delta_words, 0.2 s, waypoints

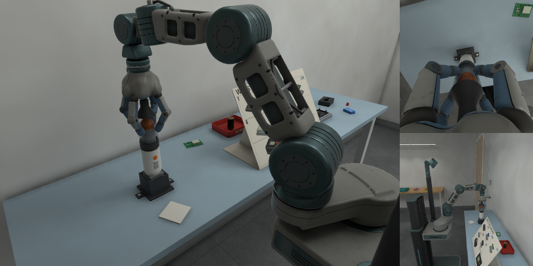R -162 332 694, 0 100 0, 96 0 -30, 48, tips 0 -32 157, 34 0 157, 0 35 157, -33 0 157. Camera 1322, -1 46 89, 100 3 0

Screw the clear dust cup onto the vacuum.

R right 0 tipaway 0 close 15t500515494i476500490m500475489r524500489
